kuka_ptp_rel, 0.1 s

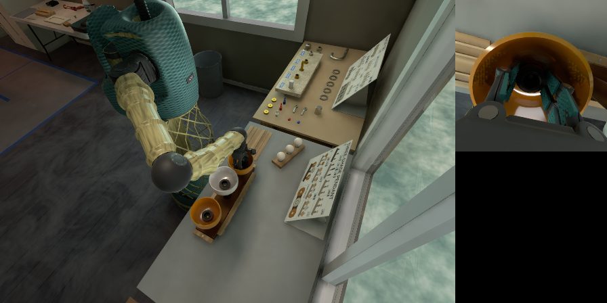R joints 92 40 49 126 -116 -58 99, 507 -137 106, 2 -1 -100, -11 -99 1, 50. Torso joints 828. Base. Camera 828 -752 1144, -33 51 -80, 90 43 -10

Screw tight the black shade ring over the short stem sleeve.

PTP_REL {A1 -0.67, A2 0.42, A3 0.87, A4 0.01, A5 -0.03, A6 -0.67, A7 5.26}
GRIP(41.0)
